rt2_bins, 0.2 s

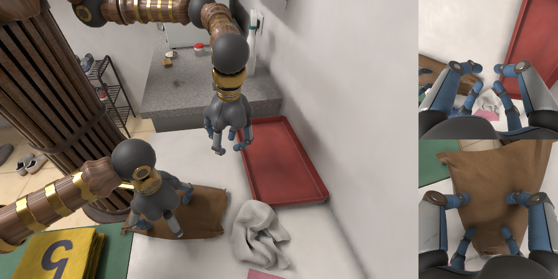R 605 -273 840, 0 4 -100, 59 81 3, 110, tips 0 -66 179, 63 0 179, 0 63 179, -65 0 179. L 728 -49 957, 0 -1 -100, 18 98 -1, 43, tips 0 31 179, 32 0 179, 0 -31 179, -32 0 179. Base. Camera 834 -444 1419, -26 62 -74, 94 33 -5

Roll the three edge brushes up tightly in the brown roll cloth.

0 129 127 128 128 128 128 114 128 130 128 124 128 128 128 124 128 132 128 127 128 128 128 128 128 128 199 128 128 128 128 128 128 128 128 128 128 128 128 128 128 128
